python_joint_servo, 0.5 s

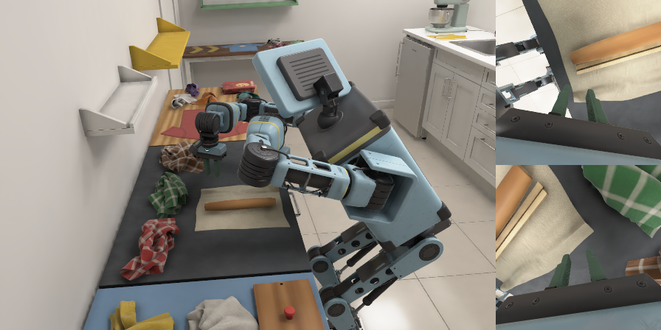R joints 129 31 -82 93 93 -101 2, 551 -146 869, 0 -2 -100, 87 -49 1, 30. L joints 143 5 -87 115 -73 87 -10, 331 -46 886, 0 0 -100, 87 -49 0, 30. Torso joints 265. Base. Camera 476 1203 1600, -4 -88 -46, -100 7 -4
right.servo_j([2.252, 0.541, -1.425, 1.630, 1.625, -1.760, 0.037])
right.gripper.move(0.030)
left.servo_j([2.495, 0.094, -1.516, 2.004, -1.266, 1.518, -0.169])
left.gripper.move(0.030)
torso.move(0.265)
base.move(0.000, 0.000, 0.000)

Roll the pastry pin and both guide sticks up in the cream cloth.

right.servo_j([2.232, 0.522, -1.418, 1.577, 1.595, -1.757, -0.330])
left.servo_j([2.504, -0.043, -1.567, 1.897, -1.283, 1.456, 0.173])
